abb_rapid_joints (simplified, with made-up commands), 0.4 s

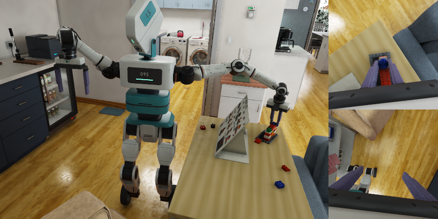R joints -21 135 40 97 -48 94 -147, 407 -303 394, 0 0 -100, 0 -100 0, 128. L joints 56 111 -114 43 -46 62 -112, -48 843 95, -15 10 -98, 55 84 0, 30. Torso joints 348. Base. Camera 1455 296 812, -90 -12 -41, -15 99 3
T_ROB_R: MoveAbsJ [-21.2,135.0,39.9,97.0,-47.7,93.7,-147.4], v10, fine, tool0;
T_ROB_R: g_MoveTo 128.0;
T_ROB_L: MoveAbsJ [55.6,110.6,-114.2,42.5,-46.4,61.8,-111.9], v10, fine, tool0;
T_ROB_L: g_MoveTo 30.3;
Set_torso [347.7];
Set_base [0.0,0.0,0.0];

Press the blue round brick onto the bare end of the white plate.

T_ROB_R: MoveAbsJ [-21.2,135.1,39.9,97.0,-47.6,93.7,-147.4], v10, fine, tool0;
T_ROB_L: MoveAbsJ [56.6,110.1,-115.7,42.2,-45.9,61.3,-112.1], v20, fine, tool0;
T_ROB_L: g_MoveTo 0.0;
Set_base [-0.1,0.0,0.0];
